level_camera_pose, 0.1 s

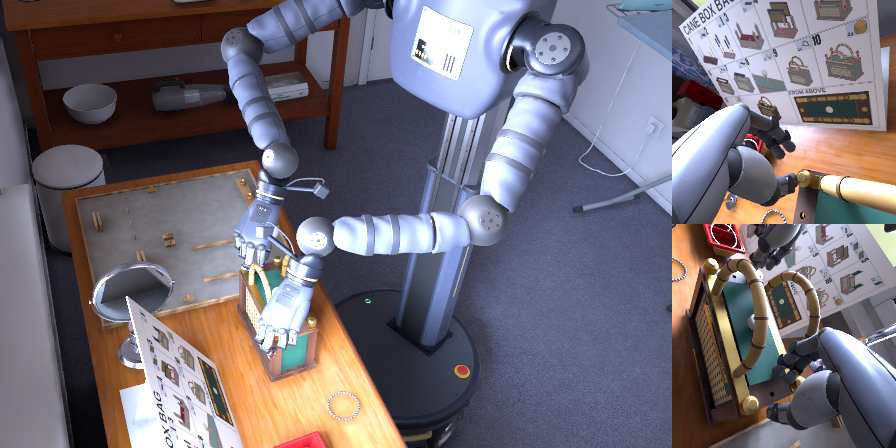R -61 1053 1040, -1 100 0, -36 0 -93, 29, tips 11 21 126, 24 66 126, 5 65 125, -10 40 66, -21 39 59. L -20 1054 838, 0 100 0, 48 0 88, 21, tips 11 -29 124, 24 -65 125, 7 -65 125, -10 -40 66, -22 -39 59. Base. Camera 1202, 6 67 74, 100 -9 0
R485763510499600500464500407029t500500500i500500500m500500500r500500500l500500500 L495764460500600500548500588021t500500500i500500500m500500500r500500500l500500500 B500500500

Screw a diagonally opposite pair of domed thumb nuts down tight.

R486764509500600500473500404023t503507499i500499499m501501500 L494764460500600500541500591021t505500500m500501500
